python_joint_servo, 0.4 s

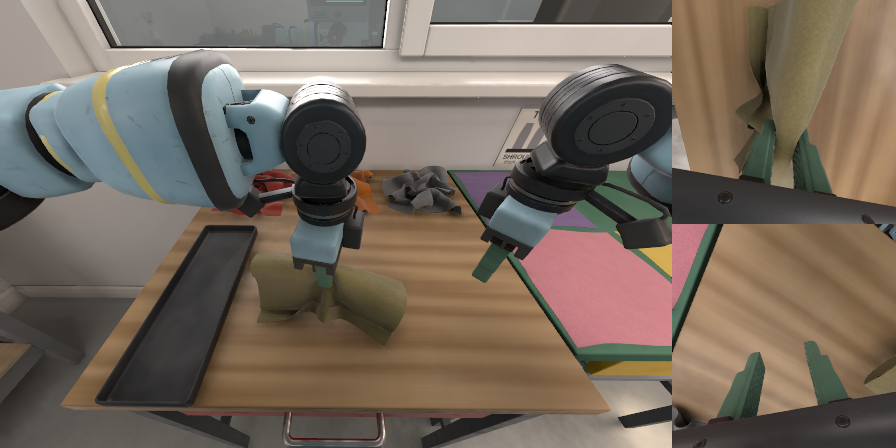R joints 144 52 -92 117 105 -95 22, 464 -228 874, 0 1 -100, -70 72 1, 39. L joints 142 16 -91 103 105 -91 -16, 456 13 863, 0 1 -100, 98 -22 0, 17. Torso joints 242. Base. Head 0 42. Camera 247 0 1148, 74 0 -67, 0 -100 0
right.servo_j([2.511, 0.907, -1.598, 2.043, 1.830, -1.662, 0.375])
right.gripper.move(0.039)
left.servo_j([2.473, 0.283, -1.581, 1.798, 1.826, -1.583, -0.275])
left.gripper.move(0.017)
torso.move(0.242)
base.move(0.000, 0.000, 0.000)
head.move(-0.002, 0.733)

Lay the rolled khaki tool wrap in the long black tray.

left.servo_j([2.479, 0.352, -1.560, 1.831, 1.833, -1.612, -0.591])
left.gripper.move(0.008)
